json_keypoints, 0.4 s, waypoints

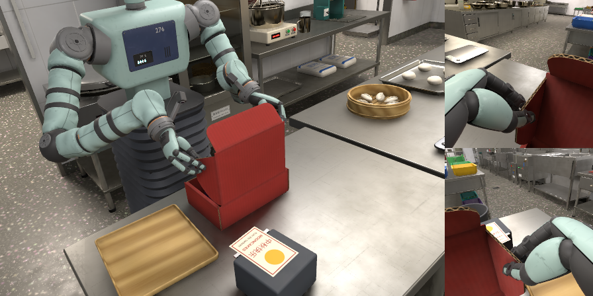R 583 -174 174, 55 50 -67, 68 -74 1, 0, tips 13 31 104, 19 44 106, 3 41 104. L 579 61 176, 57 -47 -67, -64 -77 -1, 0, tips 16 -35 104, 17 -49 106, 4 -46 105. Base. Camera 1164 -509 591, -72 49 -49, 61 79 -10
{"right": {"points": [517.2, -234.4, 254.2, 576.5, -167.0, 174.0, 590.0, -181.7, 174.1], "thumb": [13.2, 31.4, 104.4], "index": [18.6, 43.6, 105.9], "middle": [2.9, 40.9, 103.8]}, "left": {"points": [509.9, 117.1, 256.5, 572.1, 53.0, 175.8, 584.9, 68.3, 176.0], "thumb": [16.2, -35.1, 104.4], "index": [17.3, -48.9, 105.6], "middle": [3.7, -45.6, 105.5]}, "base": [0.0, 0.0, 0.000]}

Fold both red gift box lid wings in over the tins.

{"right": {"points": [487.2, -213.8, 235.0, 549.5, -147.9, 155.7, 562.5, -163.1, 155.9], "thumb": [15.4, 47.0, 98.3], "index": [16.5, 30.1, 100.5], "middle": [3.8, 37.8, 103.0]}, "left": {"points": [480.2, 94.9, 237.4, 545.0, 31.5, 158.1, 557.5, 47.1, 158.4], "thumb": [14.7, -50.7, 97.9], "index": [16.8, -35.6, 100.6], "middle": [4.1, -38.8, 102.2]}}
